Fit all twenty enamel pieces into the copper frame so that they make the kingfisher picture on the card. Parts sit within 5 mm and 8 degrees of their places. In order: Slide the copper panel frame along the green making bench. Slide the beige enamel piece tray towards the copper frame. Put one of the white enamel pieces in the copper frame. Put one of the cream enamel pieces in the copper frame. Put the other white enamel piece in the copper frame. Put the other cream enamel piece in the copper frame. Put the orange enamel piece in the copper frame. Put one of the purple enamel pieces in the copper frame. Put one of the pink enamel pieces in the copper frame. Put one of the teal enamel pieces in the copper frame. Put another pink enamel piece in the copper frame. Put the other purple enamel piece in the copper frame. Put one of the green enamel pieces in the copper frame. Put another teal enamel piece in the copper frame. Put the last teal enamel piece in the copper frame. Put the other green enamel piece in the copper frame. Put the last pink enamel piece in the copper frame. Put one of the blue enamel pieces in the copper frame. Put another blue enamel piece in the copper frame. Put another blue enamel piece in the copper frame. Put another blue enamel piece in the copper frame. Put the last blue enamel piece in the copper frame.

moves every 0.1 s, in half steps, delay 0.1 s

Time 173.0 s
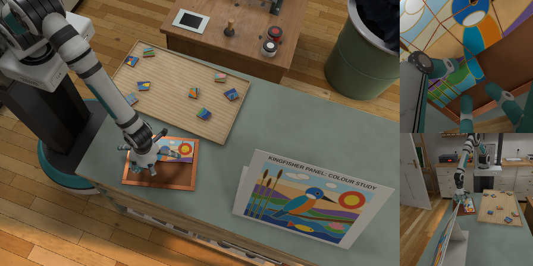C565 R459771347500600500486500401047t500471647i612464629m520528647r481526647l388464629e405635395

R505470515500492500500
R513468532500484500500
R528474556500472500500
R541480577500460500500
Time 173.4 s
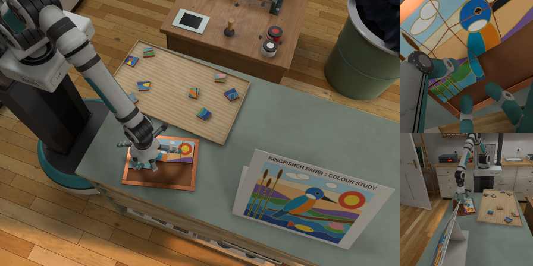C565 R461765352500600500495500400047t500471647i612464629m520528647r481526647l388464629e404631400

R548490591500452500500
R551496598500446500500
R552498603500446500500
R552498603502446500500
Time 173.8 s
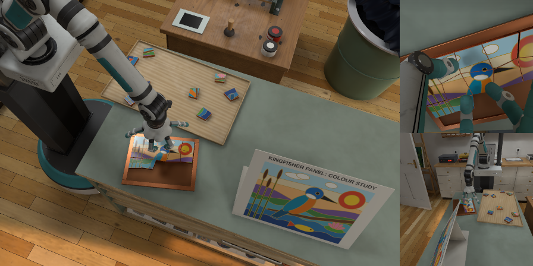C565 R472763372500600499533499406047t500471647i612464629m520528647r481526647l388464629e409630410

R553498601502446500500
R553498601502446499500
R553498601500446498500
R553500601500446500500
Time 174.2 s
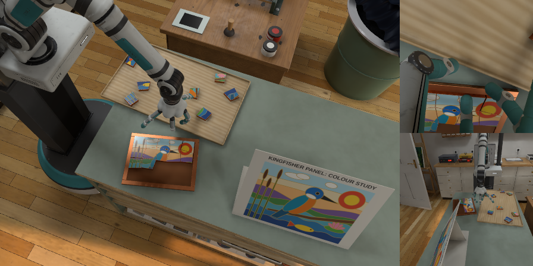C565 R485763395500600500568500427047t500471647i612464629m520528647r481526647l388464629e414631420

R553500601502448500500
R551502598502448499500
R547506591502452499500
R540510577500458498500
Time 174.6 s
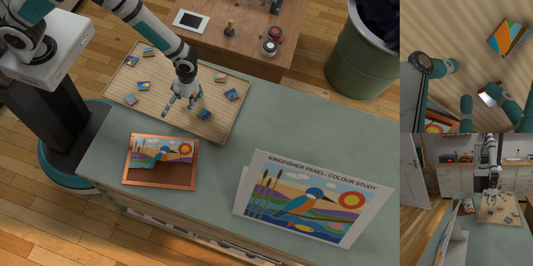C565 R497764417500600500592500460047t500471647i612464629m520528647r481526647l388464629e421636429

R528510556500470498500
R517510535502482500500
R507506514502492500500
hold
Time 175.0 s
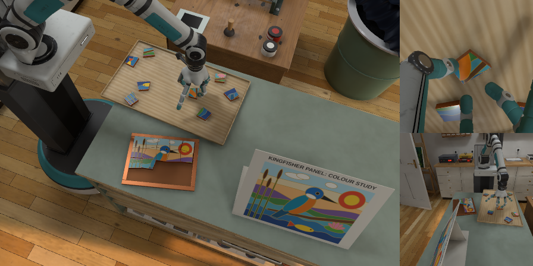C565 R503767428499600500598501479047t500471647i612464629m520528647r481526647l388464629e425639433

R496498499500500498500
hold
hold
hold
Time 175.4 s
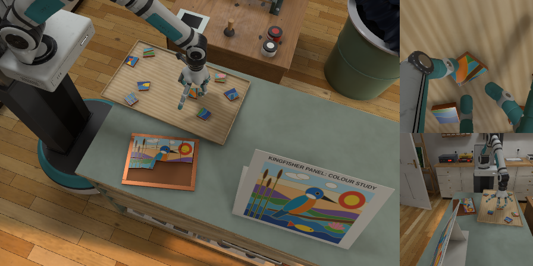C565 R503767429500600500598500480047t500471647i612464629m520528647r481526647l388464629e424639433

hold
R499496498
R499496496
hold
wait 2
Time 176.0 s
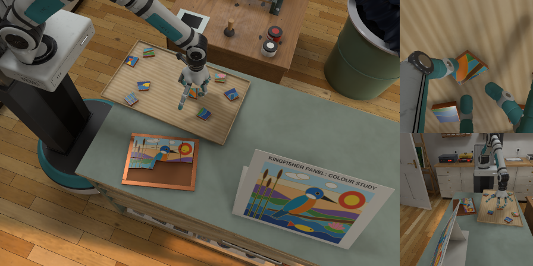C565 R503767428500600500598500480047t500471647i612464629m520528647r481526647l388464629e424639433

R496512499500498500500
R496526499500496500500
R496524499
R498514500
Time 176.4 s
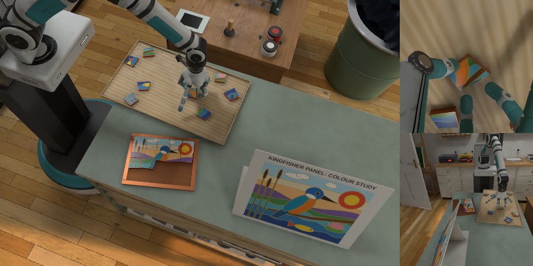C565 R503770428500600500598500481047t500471647i612464629m520528647r481526647l388464629e426640433

hold
R498500500
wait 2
Rt500508501m497495501r504495500
Rt500508502
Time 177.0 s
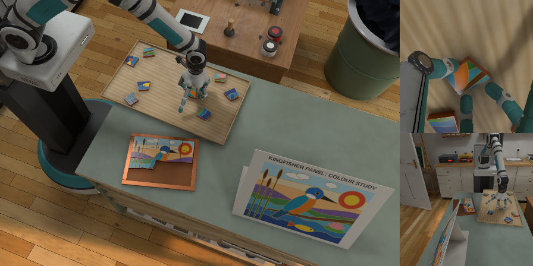C565 R503772428500600500598500481047t500471647i612464629m520528647r481526647l388464629e426641433

Rt500508502m496495501r504494500
Rt500508501m495494499r503495500
Rt500509500m494493498r504493499
Rt500513497m494491497r504491497
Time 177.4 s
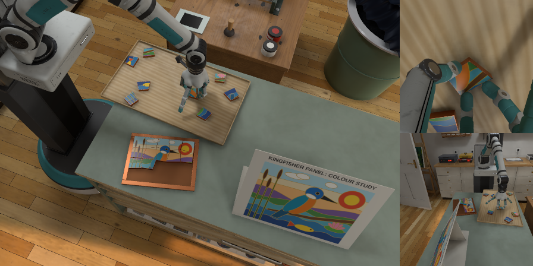C565 R503771428500600500598500481037t500478650i612464629m516524648r484523648l388464629e426641433

Rt500519492m495489496r505488495
Rt500521488m496487495r504489495
Rt500518489m498486495r503489495
hold
